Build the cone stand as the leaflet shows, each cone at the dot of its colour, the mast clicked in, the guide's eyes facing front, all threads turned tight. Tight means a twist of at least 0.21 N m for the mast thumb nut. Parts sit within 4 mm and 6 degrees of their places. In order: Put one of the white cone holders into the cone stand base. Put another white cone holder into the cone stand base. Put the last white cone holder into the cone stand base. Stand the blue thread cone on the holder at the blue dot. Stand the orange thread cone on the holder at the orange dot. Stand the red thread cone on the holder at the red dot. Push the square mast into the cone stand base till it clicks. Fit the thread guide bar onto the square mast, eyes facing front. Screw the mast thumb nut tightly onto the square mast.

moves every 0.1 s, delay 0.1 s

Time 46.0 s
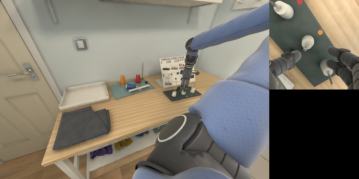C533 R603612429501600499462499408057t500459676i515539679m485539678e634478334 E448533

R446489490500501501500
R441491500500502501500
R437491506
R436491509500502500500
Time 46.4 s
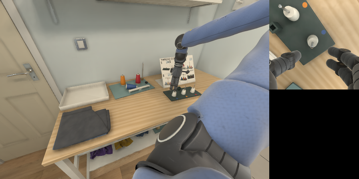C533 R578608428501600499460500409058t500459676i515540679m485539678e630479341 E448533

R437492511500503500500
R437492511500503501500
R438492511500503501500
R438492510500503501500
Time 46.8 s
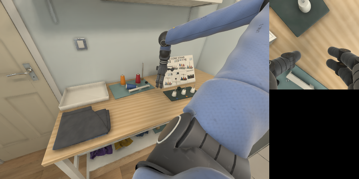C534 R551605433501600499455500411058t500459676i515540679m485539678e621483357 E448533

R440493509500503501500
R444493509501502501500
R449493508501502501500e474512531
R452494506501502501500
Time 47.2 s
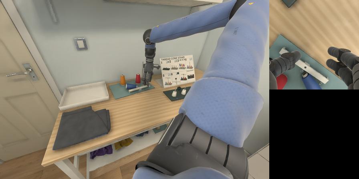C534 R526603437501600499452500412058t500459676i515540679m485539678e609486371 E448533

R454494506500502501500
R453493506500502501500
R452493505501502501500
R451494505501502501500
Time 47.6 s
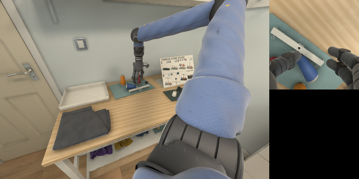C534 R506601440501600499449500414058t500459676i515540679m485539678e592484380 E448533

R449494506
R446493507501501501500
R445493506501502501500
R447493506
